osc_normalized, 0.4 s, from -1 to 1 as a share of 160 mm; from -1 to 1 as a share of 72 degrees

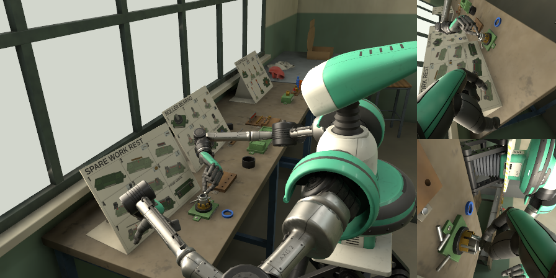R 482 -72 76, 4 79 -61, -99 10 7, 0, tips 16 42 124, 16 54 124, 6 44 69, -10 41 61, -22 40 55. L 496 282 147, 42 6 -91, -2 100 6, 39, tips 15 -10 125, 15 -83 126, 6 -44 74, -10 -40 66, -22 -39 59. Base. Camera -14 896 782, 40 -81 -42, -90 -43 -3

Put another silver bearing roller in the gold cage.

[0.000, -0.022, -0.003, 0.113, -0.015, -0.053, 1.00, -0.008, 0.001, 0.007, 0.003, 0.006, 0.007, 0.001, 0.001, 0.036, 0.001, -0.006, 0.032, 0.004, -0.007, 0.025, 0.000, 0.000, 0.000, 0.000, 0.000, 0.000, 0.20, 0.000, 0.000, 0.000, 0.000, 0.000, 0.000, 0.000, 0.000, 0.000, 0.000, 0.000, 0.000, 0.000, 0.000, 0.000, 0.000, 0.000, 0.000]
